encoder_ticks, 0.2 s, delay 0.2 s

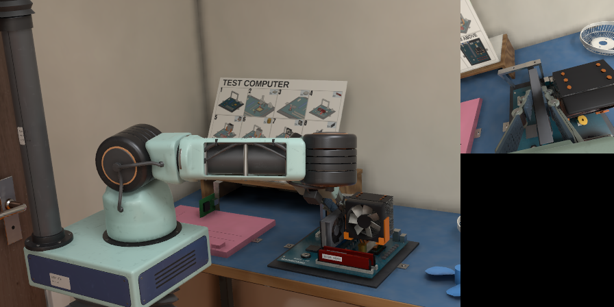R joints 78 89 76 123 43 -50 64, 599 -129 93, 71 1 -71, 1 -100 0, 23. Torso joints 393. Base. Camera -940 -894 726, 79 55 -27, 55 -83 -8
2940,3058,2909,3443,2532,1485,2774,23,393,0,0,2048

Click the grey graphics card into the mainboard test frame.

2938,3068,2898,3438,2520,1489,2775,14,393,0,0,2048
